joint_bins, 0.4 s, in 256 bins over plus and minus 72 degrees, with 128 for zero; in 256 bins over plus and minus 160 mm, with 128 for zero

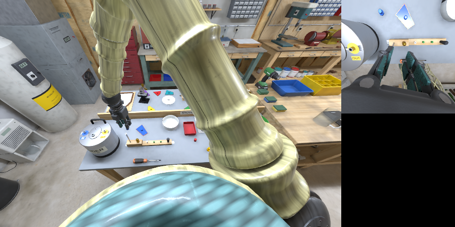R joints 137 -15 26 107 -14 -29 75, 638 99 281, 0 0 -100, -56 -83 0, 34. Torso joints 825. Base. Head -20 48. Camera 124 -27 872, 63 -23 -74, -34 -94 0

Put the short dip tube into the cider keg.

117 127 117 133 127 145 135 78 127 128 128 128 128 128
